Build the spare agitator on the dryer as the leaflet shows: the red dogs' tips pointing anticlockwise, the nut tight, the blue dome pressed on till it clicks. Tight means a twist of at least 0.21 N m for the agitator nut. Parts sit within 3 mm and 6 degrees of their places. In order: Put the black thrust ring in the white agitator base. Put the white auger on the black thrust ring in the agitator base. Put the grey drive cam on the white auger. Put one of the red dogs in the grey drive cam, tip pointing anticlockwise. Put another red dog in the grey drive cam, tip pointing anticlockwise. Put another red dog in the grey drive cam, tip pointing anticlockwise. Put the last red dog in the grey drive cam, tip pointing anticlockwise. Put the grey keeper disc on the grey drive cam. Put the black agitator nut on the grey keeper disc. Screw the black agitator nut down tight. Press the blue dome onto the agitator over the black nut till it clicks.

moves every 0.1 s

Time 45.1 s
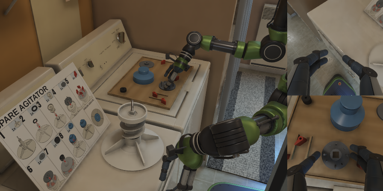C534 R531683553452587514518494598075t500454645i512545646m488545646e642628533 L516660376454587481462500592036t500527646i512474647m488474647e612628426

hold
hold
hold
Rt500504500i500496500m500496500
Rt500511500i500489500m500489500
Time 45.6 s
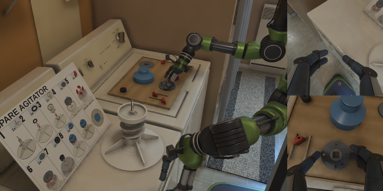C534 R531684553452587514518494598071t500455645i512543646m488544646e642628533 L516660376454587481462500592036t500527646i512474647m488474647e612628426

Rt500504500i500497500m500497500
Rt500507500i500494500m500494500
Rt500508499i500495500m500493500
hold
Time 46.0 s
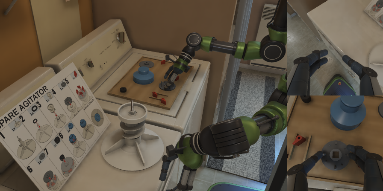C534 R531684553452587514518494598061t500461645i512536646m488541647e642628533 L516660376454587481462500592036t500527646i512474647m488474647e612628426

Rt500509499i500494499m500489499
Ri500495499m500488499
Rt500508499m500487498
Rt500508499
hold
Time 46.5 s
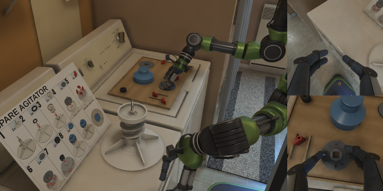C534 R531684553452587514518494598057t500462645i512530646m488541647e642628533 L516660376454587481462500592036t500527646i512474647m488474647e612628426

R501494500
R501484500
R499474495499500500500
R495467484497500499500
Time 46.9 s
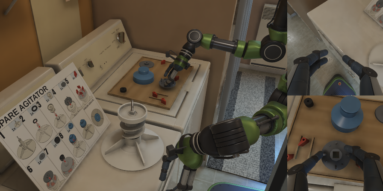C534 R530678552452587514518495598057t500462645i512530646m488541647e642628533 L516660376454587481462500592036t500527646i512474647m488474647e612628426

R489464471494500499500
R484463459492499499500
R481465452491499499500
R481466448490499499500
